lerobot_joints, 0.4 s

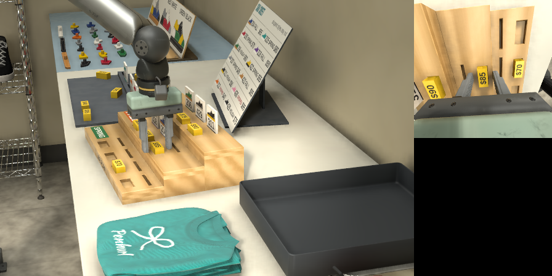R joints 29 67 -14 56 16 59 41, 603 -399 69, 0 0 -100, -99 -11 0, 42. Torso joints 577. Base. Camera 403 -1795 612, 20 91 -35, 97 -23 -2
{"j1.pos": 28.9, "j2.pos": 66.7, "j3.pos": -14.5, "j4.pos": 55.6, "j5.pos": 15.7, "j6.pos": 59.2, "j7.pos": 40.9, "grip.pos": 38, "t1.pos": 577.4, "forward.pos": 0.0, "left.pos": 0.0, "turn_left.pos": 0.0}

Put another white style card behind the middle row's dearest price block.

{"j1.pos": 28.6, "j2.pos": 65.3, "j3.pos": -14.6, "j4.pos": 56.4, "j5.pos": 15.6, "j6.pos": 59.7, "j7.pos": 40.9, "grip.pos": 38, "t1.pos": 577.5, "forward.pos": 0.0, "left.pos": 0.0, "turn_left.pos": 0.0}
